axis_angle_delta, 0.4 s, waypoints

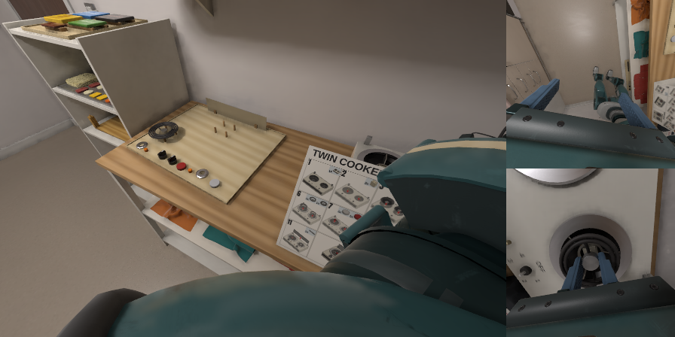R 45 -799 101, 1 1 -100, 46 -89 0, 29. L 328 295 493, 0 0 -100, 0 -100 0, 110. Base. Head -34 46. Camera 96 -46 565, 58 -39 -72, -56 -83 0

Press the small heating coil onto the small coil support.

right position: 0.0 0.0 -0.4; rotation: -0.89 0.38 0.24 0.1; gripper: 1.8
left position: 0.0 0.0 -0.1
base: 0.1 0.0 0.0
head: 0.9 -0.3
